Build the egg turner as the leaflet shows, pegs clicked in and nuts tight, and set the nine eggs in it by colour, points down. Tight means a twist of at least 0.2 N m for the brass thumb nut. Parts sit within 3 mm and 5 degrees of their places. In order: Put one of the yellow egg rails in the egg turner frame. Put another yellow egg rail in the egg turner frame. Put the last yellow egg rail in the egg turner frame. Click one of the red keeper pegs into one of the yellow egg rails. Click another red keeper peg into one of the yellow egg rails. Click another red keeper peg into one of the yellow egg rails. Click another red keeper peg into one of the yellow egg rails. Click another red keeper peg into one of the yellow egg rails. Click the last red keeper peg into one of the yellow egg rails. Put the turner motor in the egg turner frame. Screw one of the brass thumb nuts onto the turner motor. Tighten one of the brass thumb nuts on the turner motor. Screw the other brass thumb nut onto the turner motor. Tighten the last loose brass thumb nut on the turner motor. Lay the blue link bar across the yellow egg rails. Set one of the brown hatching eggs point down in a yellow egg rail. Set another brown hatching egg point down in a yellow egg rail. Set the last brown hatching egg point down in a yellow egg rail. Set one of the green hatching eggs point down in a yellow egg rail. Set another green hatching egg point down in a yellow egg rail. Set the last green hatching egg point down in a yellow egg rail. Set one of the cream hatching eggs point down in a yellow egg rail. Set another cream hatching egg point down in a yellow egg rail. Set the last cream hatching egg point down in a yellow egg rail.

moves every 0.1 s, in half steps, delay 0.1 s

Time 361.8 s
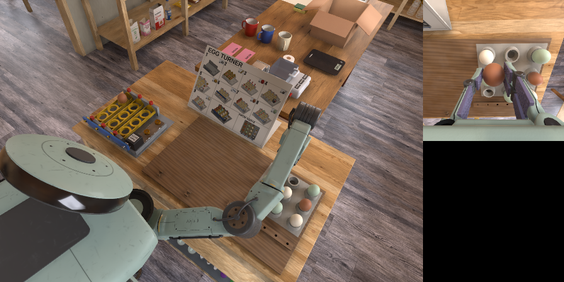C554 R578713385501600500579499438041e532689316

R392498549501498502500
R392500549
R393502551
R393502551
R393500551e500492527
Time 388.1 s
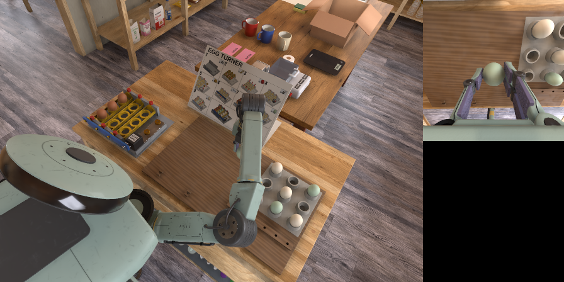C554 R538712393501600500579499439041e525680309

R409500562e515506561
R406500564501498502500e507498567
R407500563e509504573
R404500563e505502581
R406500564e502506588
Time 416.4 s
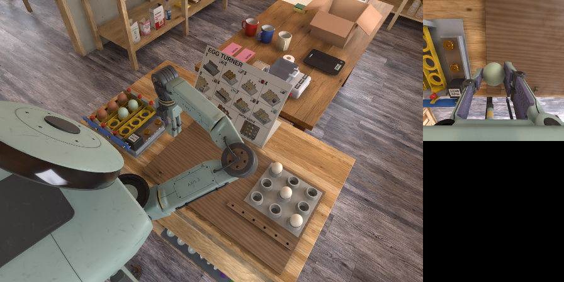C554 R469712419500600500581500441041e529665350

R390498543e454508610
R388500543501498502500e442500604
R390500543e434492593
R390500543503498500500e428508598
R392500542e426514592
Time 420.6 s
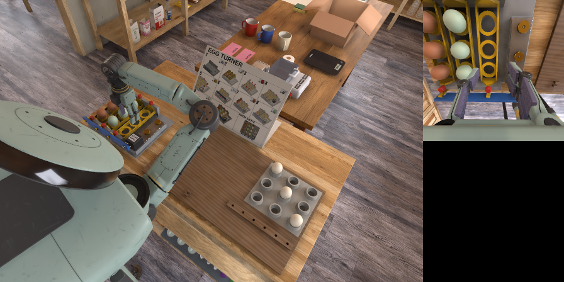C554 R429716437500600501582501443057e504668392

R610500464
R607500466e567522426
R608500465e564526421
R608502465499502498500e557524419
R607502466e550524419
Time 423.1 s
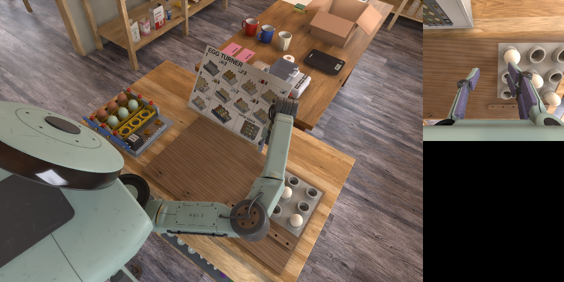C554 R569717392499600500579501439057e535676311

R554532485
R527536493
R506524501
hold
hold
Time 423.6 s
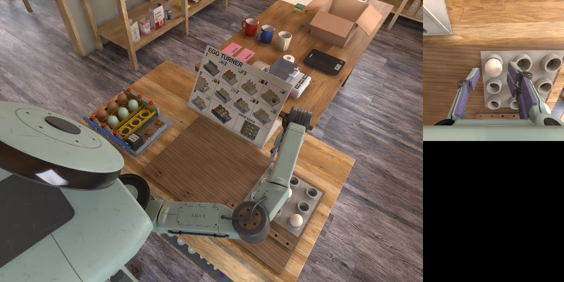C554 R579724390500600500579500439057e536681311

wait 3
R500500500
hold
hold
R500524497
R498544494
R499550496501502502500
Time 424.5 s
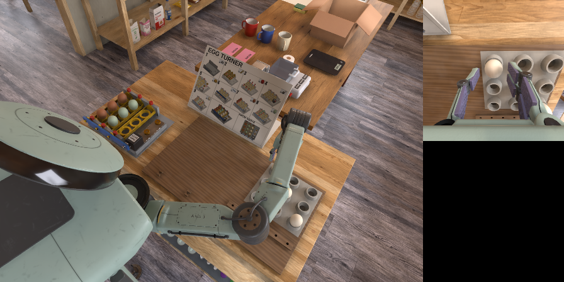C554 R578727389500600500579500439057e536681311

R499538498
R500520500500500500500
hold
hold
R498500501500500500482
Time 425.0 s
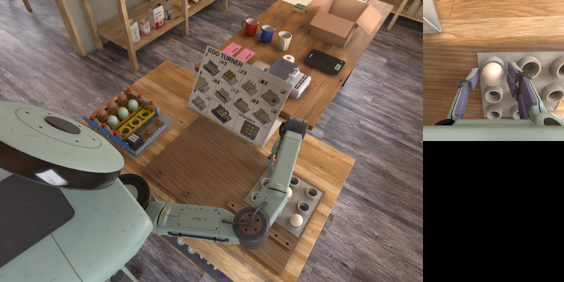C554 R578734389500600500579500438057e537685309

hold
R500500500
hold
hold
hold
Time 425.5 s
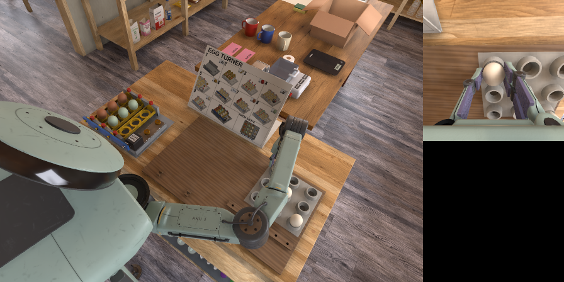C554 R578734389500600500579500438041e537685309

R502500499500500500497
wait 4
R500478500
R498454501
R483426507
R466412518
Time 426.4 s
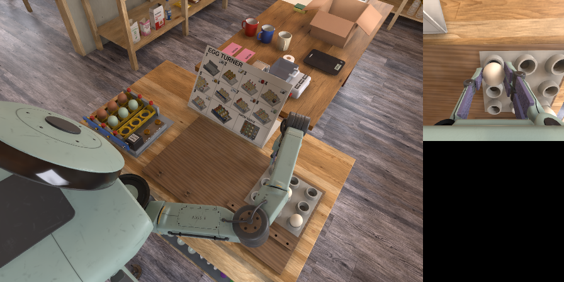C554 R578728389500600500579500438041e536683310

R439420532
R415442543
R402470549
R399484552498498501500
R396494551
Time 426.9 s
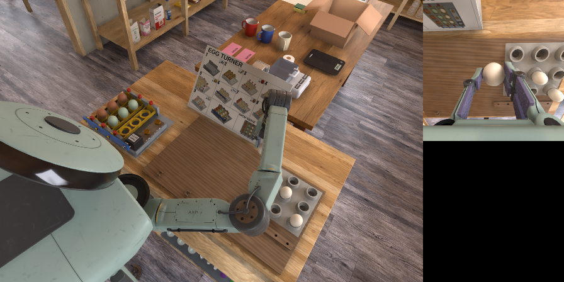C554 R558712399500600500579500438041e534673313

R395498552
R393500554501498502500
R396500554
R397500553
R395500552e499490556
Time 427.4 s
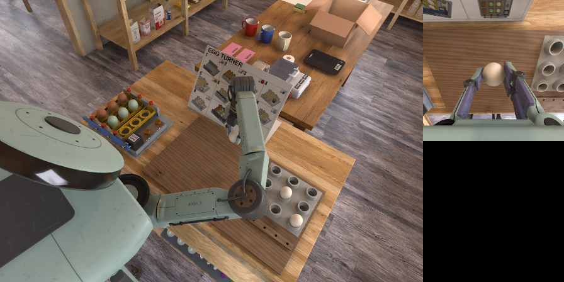C554 R531712412500600500580500439041e534669322

R395500552500498500500
R395500552
R396500554
R393500554501498502500e493512582
R395500552e491518586
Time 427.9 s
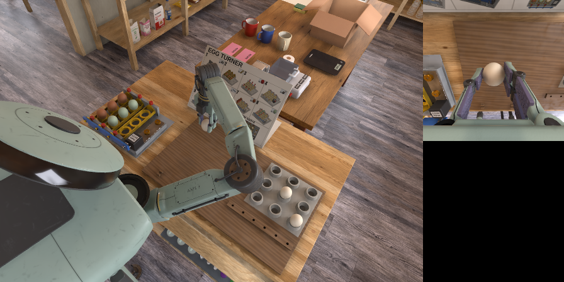C554 R504712426501600500580499440041e531664339

R395500552e479504587
R394498555
R395500552501498502500e467502591
R396500551e465518595
R395502552e455514595
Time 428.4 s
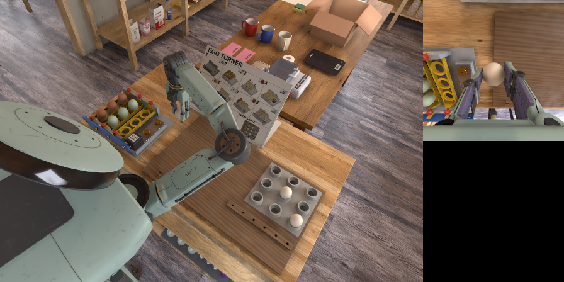C554 R476712440500600500581500441041e525665362

R397502553500498500500
R395502552
R395508552
R401520550
R413536544503498500500
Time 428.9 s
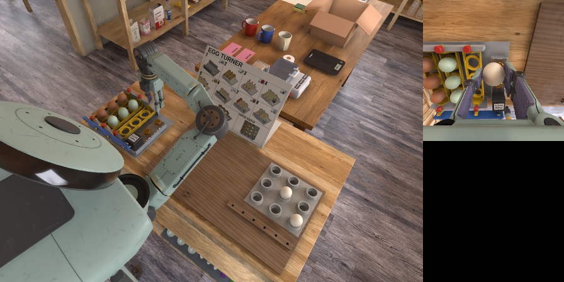C554 R449713453500600499582499442041e510666385

R432550535
R461554521
R484548509
R498530501
hold
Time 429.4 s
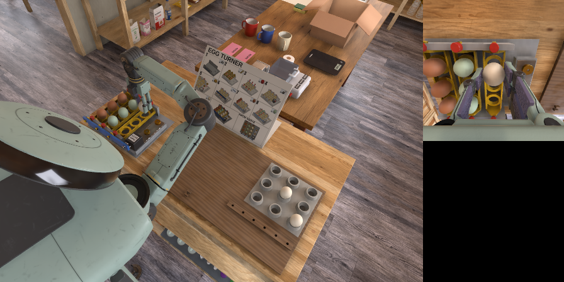C554 R436725460500600500582500443041e501670396

hold
hold
hold
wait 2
R500516500
R501532502
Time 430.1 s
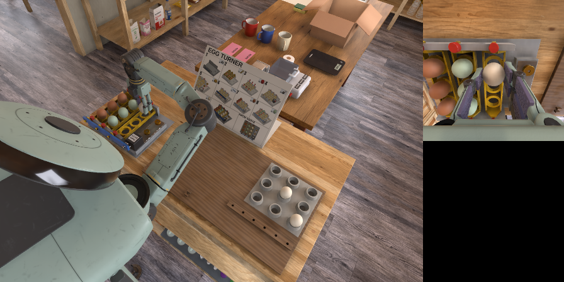C554 R437726459500600500582500443041e501671396

R501536502
R500524500
R499514498
hold
R500502500
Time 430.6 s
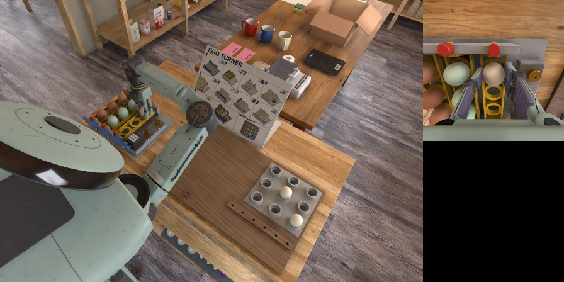C554 R437732460500600500582500443041e502674397

R500502500500500500509
hold
hold
hold
hold
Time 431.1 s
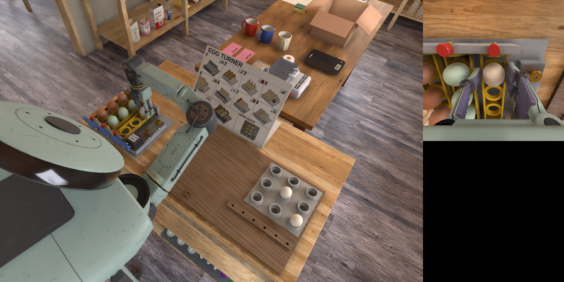C554 R437733459500600500582500443050e502674397

hold
R500472500
R505446496
R527430483
R554432465500500500507e537474456
R577450449e558484437
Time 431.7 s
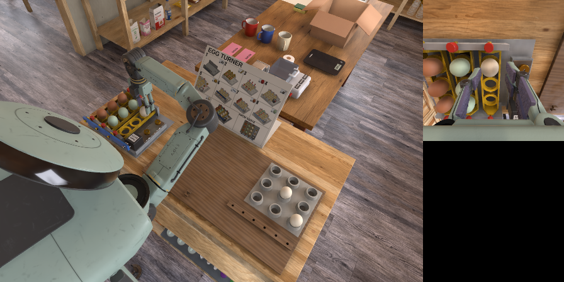C554 R440722457500600501582500443050e503669394

R590472439e567494429
R594488436497502500500
R599496435
R596500435
R596502435500502500500
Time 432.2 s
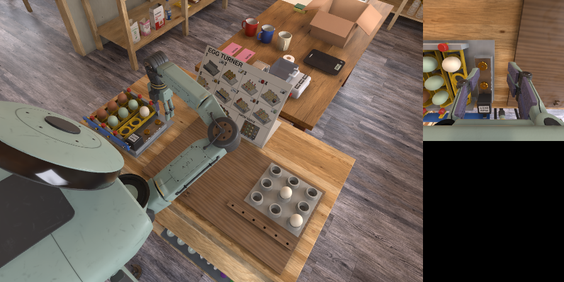C554 R464716442500600501581500442057e519667375

R597502436
R597502436
R597500436
R596500435497502500500e531524410
R598502434
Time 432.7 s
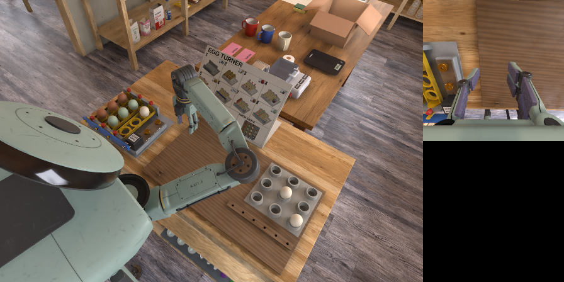C554 R489716425500600501581501441057e532671350

R597502436
R597500436
R599500435499502498500e499496404
R594500436e491488410
R597500436
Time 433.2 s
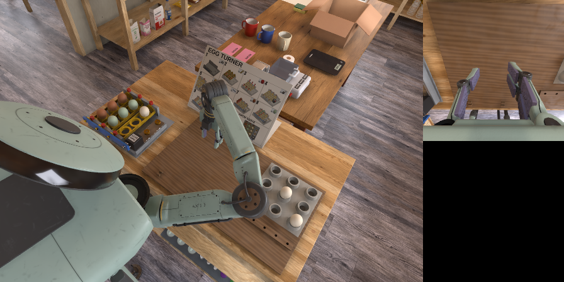C554 R514716408500600501580500440057e537676325

R596500437
R596500438500502500500e481492427
R596500435e478484432
R596498435499502498500
R596500437
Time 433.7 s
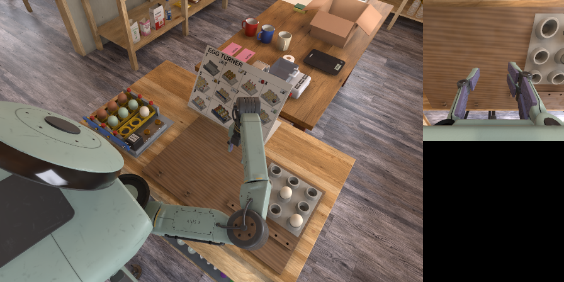C554 R539716391499600501579501439057e533675304

R597502436
R596502435499502498500e481488464
R594502436e480480470
R597502436
R597506436
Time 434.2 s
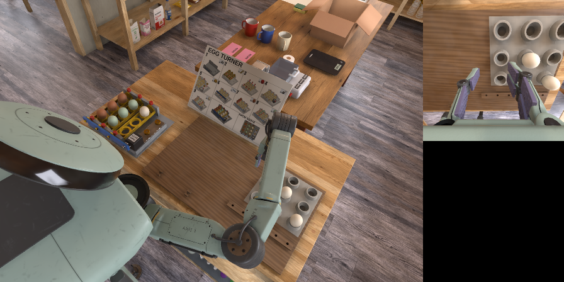C554 R564716375500600500579500438057e529675294

R587516443
R577524449
R549534469
R524538485
R506526498
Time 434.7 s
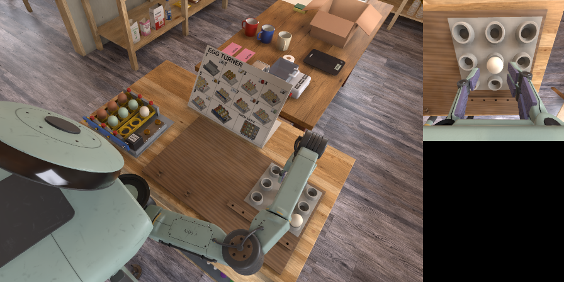C554 R583722362500600500579501438057e529679292

hold
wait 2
R500500500
hold
hold
R500524500
